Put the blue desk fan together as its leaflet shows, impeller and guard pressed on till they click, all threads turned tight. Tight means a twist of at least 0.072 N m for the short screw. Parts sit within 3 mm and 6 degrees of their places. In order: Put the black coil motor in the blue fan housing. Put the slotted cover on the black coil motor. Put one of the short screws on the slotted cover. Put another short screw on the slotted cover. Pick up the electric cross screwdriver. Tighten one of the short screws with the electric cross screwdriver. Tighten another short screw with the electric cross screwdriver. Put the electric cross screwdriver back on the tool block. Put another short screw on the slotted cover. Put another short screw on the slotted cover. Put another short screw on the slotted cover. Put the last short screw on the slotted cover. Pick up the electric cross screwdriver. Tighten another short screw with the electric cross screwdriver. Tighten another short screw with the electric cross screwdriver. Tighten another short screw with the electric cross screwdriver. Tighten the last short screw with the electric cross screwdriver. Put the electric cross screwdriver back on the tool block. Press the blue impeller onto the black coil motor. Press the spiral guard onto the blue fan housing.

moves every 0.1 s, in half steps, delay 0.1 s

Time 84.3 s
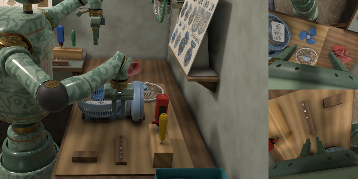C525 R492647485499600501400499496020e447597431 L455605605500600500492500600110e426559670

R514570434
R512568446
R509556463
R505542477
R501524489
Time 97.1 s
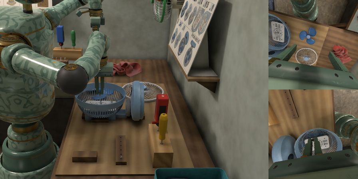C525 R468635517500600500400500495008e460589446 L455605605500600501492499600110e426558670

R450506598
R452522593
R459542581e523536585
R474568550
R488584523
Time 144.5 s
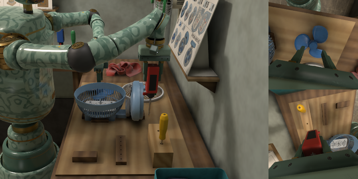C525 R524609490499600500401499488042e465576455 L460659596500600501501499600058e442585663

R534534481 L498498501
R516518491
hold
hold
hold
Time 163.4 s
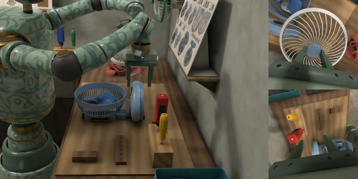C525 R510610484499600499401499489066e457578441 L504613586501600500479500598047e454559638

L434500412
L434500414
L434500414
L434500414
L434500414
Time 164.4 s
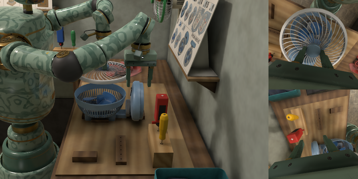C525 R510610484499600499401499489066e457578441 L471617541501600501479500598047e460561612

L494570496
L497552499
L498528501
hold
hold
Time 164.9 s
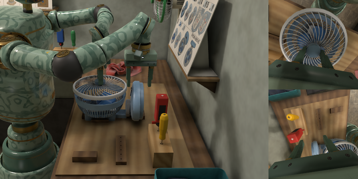C525 R510610484499600499401499488066e457577441 L468632538500600500479500598047e463570609

L500498500
hold
hold
L498498501
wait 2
L498514501
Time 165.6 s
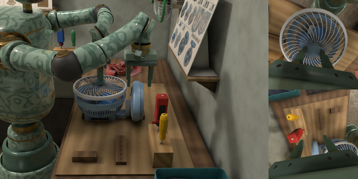C525 R510610484499600499401499489066e457577441 L469632538501600500479500598047e463570609

L497528499
L497530499
L498524501
L498516501
hold
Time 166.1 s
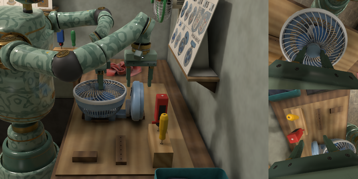C525 R510610484499600499401499489066e457577441 L468638537501600500479500598047e464573609

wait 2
L500502500
L500508500
L500514500
L498518501
L498524501
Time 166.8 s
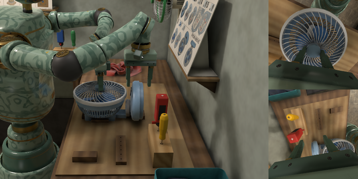C525 R510610484499600499401499489066e457577441 L469639537501600500479500598047e464574609

L500528500
hold
hold
L500528500499500503500
hold
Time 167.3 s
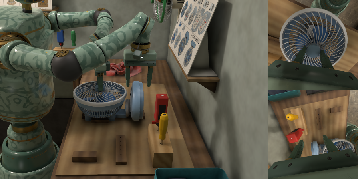C525 R509610484499600499401499488066e457577441 L468640537501600500479500598047e464574609

hold
L500520500
L500510500
L500502500
L500494500
L498492501
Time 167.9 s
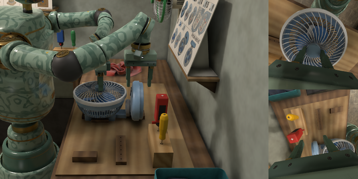C525 R510610484499600499401499489066e457577441 L468640537500600500480500598047e464574609

hold
hold
L497496499
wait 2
L498498501500500500525
hold
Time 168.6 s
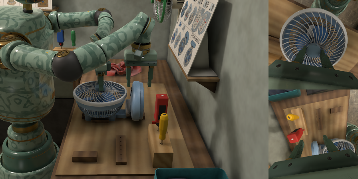C525 R510610484499600499401499489066e457577441 L469640537500600500479500598047e464574609

hold
hold
hold
hold
L498480501
L497462503
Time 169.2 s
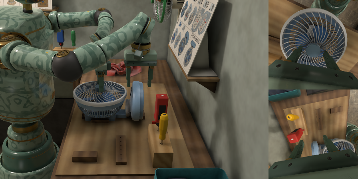C525 R510610484499600499401499489066e457577441 L469639538500600500479500598072e464574609

L493458525
L489466550
L484474574e491488570
L480480588e485492585
L480482595502500499500e478490593
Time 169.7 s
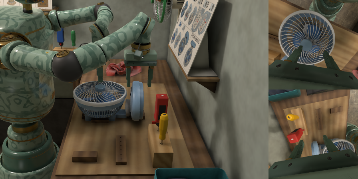C525 R510610484499600499401499489066e457578441 L466630547500600499479501598072e462569619

L480482595
L478484595
L480484595
L481484590
L482486580
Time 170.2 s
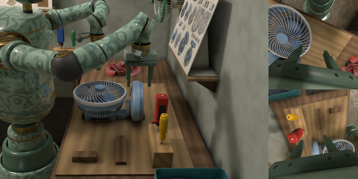C525 R510610484499600499401499489066e457577441 L461626572500600500479501598072e453566644

L485488564
L489492545
L495496525
hold
hold
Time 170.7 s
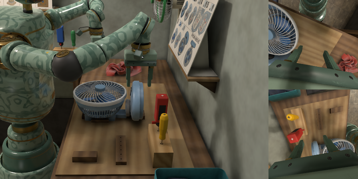C525 R510610484499600499401499489066e457577441 L458623586500600500479500598072e443565658

hold
hold
hold
hold
hold
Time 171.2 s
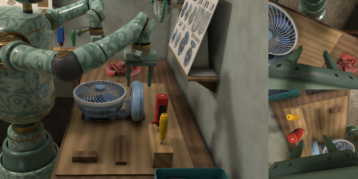C525 R510610484499600499401499489066e457577441 L458623587500600500479500598072e444565658

hold
hold
hold
hold
hold
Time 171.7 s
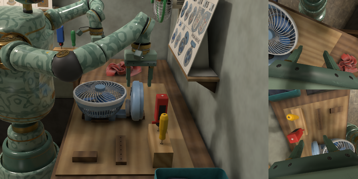C525 R510610484499600499401499489066e457577441 L458623587500600500479500598072e444565657

done
